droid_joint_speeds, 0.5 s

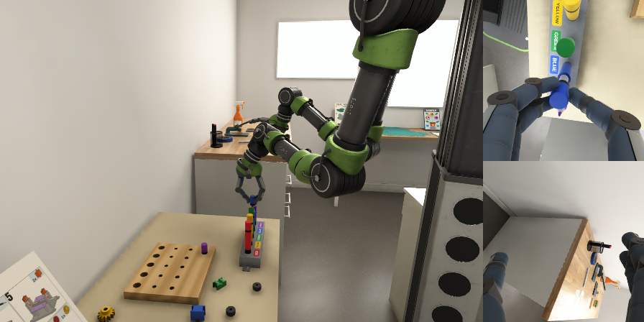R joints 18 3 121 0 -107 0, 569 -374 320, 80 -25 -54, 52 -16 84, 126, tips 0 -75 146, 12 74 147, -12 74 147. L joints -41 11 91 -29 -83 -124, 470 -54 159, -10 -1 -100, 95 30 -10, 7, tips 0 12 143, 12 -13 146, -12 -11 145. Torso joints 755. Base. Camera 73 889 594, 40 -87 -28, -91 -42 0

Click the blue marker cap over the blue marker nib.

[0.00, 0.00, -0.01, 0.00, 0.00, 0.00, 0.00, 0.000, 0.000, 0.000, 0.000, 0.000, 0.000, 0.000, 0.000, 0.000, 0.00, 0.00, -0.22, -0.02, 0.19, 0.11, 1.00, 0.000, 0.000, 0.000, 0.000, 0.000, 0.000, 0.000, 0.000, 0.000, 0.000, 0.000, 0.000, 0.000]
